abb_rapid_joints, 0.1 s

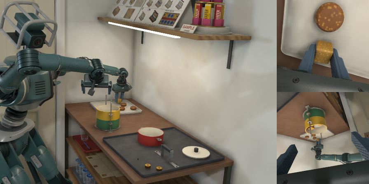R joints -51 146 60 102 -17 55 111, 399 -9 290, -22 68 -70, -95 -30 0, 110. L joints 60 84 -74 52 -95 80 -74, 301 739 32, -15 13 -98, -68 -73 0, 30. Torso joints 367. Base. Camera 942 -1549 725, -21 94 -26, 97 23 5
T_ROB_R: MoveAbsJ [-51.3,145.9,60.3,101.5,-17.2,55.4,111.0], vmax, fine, tool0;
T_ROB_R: g_MoveTo 110.0;
T_ROB_L: MoveAbsJ [60.1,84.2,-74.5,52.5,-94.7,80.2,-73.9], vmax, fine, tool0;
T_ROB_L: g_MoveTo 29.8;
Set_torso [366.9];
Set_base [0.0,0.0,0.0];

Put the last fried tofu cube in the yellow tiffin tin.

T_ROB_R: MoveAbsJ [-51.4,145.9,60.3,101.4,-17.2,55.5,111.0], vmax, fine, tool0;
T_ROB_L: MoveAbsJ [63.2,86.7,-72.0,59.5,-97.6,85.8,-69.6], vmax, fine, tool0;
T_ROB_L: g_MoveTo 28.8;
Set_base [0.1,0.0,0.0];
